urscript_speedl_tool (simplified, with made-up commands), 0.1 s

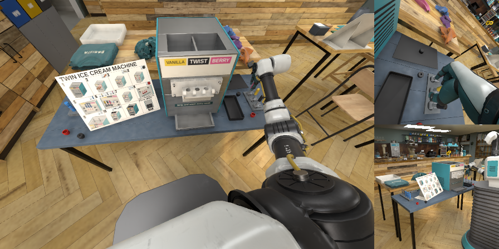R 405 489 611, 0 100 0, 22 0 98, 24, tips 15 19 124, 15 74 125, 6 43 74, -10 40 66, -21 39 59. Base. Head -20 52. Camera 1364, 2 84 55, 100 -3 0

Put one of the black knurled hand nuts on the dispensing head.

speedl(in_tool([0.000, 0.000, 0.000, 0.00, 0.00, 0.00]), a=5)
rq_move(190)
set_thumb([0.000, 0.000, 0.000])
set_index([0.000, 0.000, 0.000])
set_middle([0.000, 0.000, 0.000])
set_ring([0.000, 0.000, 0.000])
set_little([0.000, 0.000, 0.000])
set_base([-0.034, -0.195, 0.28])
set_head([0.00, 0.00])
